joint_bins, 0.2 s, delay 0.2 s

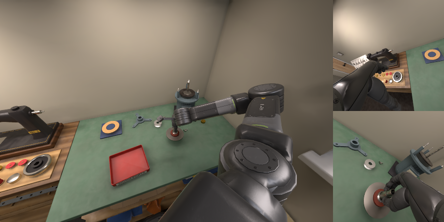R joints 76 85 -103 126 -147 71 -80, 359 -431 102, 0 -1 -100, 74 -67 0, 15, tips 16 30 124, 24 59 125, 6 60 126, -10 43 56, -22 42 51. L joints 111 37 -85 95 -103 86 -122, 530 145 418, 0 0 -100, -100 0 0, 96, tips 15 12 123, 21 -106 124, 4 -106 125, -13 -107 122, -28 -104 102. Torso joints 349. Base. Head -44 40. Camera 57 -61 650, 54 -53 -65, -69 -72 1

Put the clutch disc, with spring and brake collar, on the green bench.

122 124 126 123 121 123 134 1 128 128 128 128 128 128 128 128 128 128 128 128 128 128 128 128 128 128 128 128 128 128 255 128 128 128 128 128 128 128 128 128 128 128 128 128 128 128 128 128 128 128 128 128
